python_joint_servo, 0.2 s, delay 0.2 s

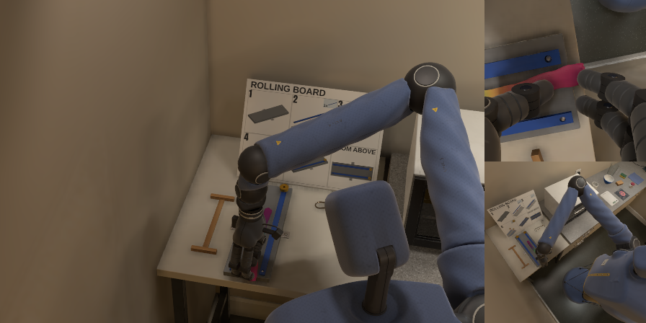R joints 114 6 -110 112 -63 17 50, 586 149 43, -4 2 -100, -83 55 4, 23, tips 0 -24 176, 15 22 178, -15 23 178. Torso joints 635. Base. Camera -790 328 1527, 77 -9 -63, -12 -99 0
arm.servo_j([1.983, 0.101, -1.925, 1.961, -1.105, 0.291, 0.866])
arm.gripper.move(0.023)
arm.move_thumb(0.000, -0.024, 0.176)
arm.move_index(0.015, 0.022, 0.178)
arm.move_middle(-0.015, 0.023, 0.178)
torso.move(0.635)
base.move(0.000, 0.000, 0.000)

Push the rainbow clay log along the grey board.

arm.servo_j([2.030, 0.015, -1.947, 2.032, -1.153, 0.127, 0.990])
arm.gripper.move(0.025)
arm.move_thumb(0.000, -0.025, 0.177)
arm.move_index(0.015, 0.023, 0.178)
arm.move_middle(-0.015, 0.024, 0.178)
